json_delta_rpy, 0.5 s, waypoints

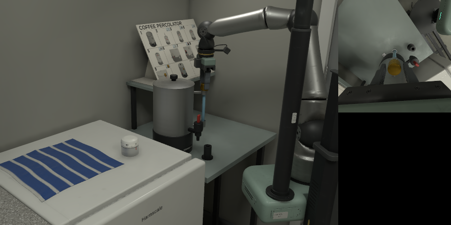R 404 294 284, 0 0 -100, -100 -9 0, 43. Base. Camera -1017 660 686, 93 -14 -34, -15 -99 1

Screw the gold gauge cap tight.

{"arm": {"position": {"x": 0.3, "y": 0.7, "z": -0.7}, "rotation": {"roll": 0.0, "pitch": 0.1, "yaw": 63.9}}}
